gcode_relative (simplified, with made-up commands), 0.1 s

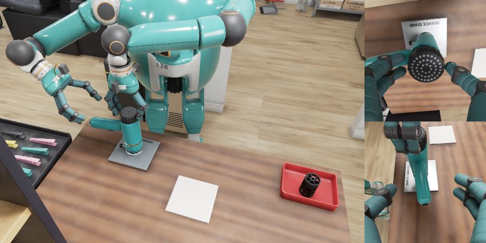R 409 -261 194, 24 72 -65, 95 -32 0, 85, tips 0 -52 145, 12 50 146, -12 51 146. L 430 -138 190, 0 0 -100, 45 89 0, 58, tips 0 39 145, 12 -37 146, -12 -37 146. Base. Camera 1079 7 763, -73 2 -69, 2 100 1

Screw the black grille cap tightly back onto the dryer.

T1 G91 G1 X0.0 Y0.0 Z0.0 A0.0 B0.0 C0.0 S86.0
T2 G91 G1 X0.0 Y0.0 Z0.0 A0.0 B0.0 C-0.2 S48.4
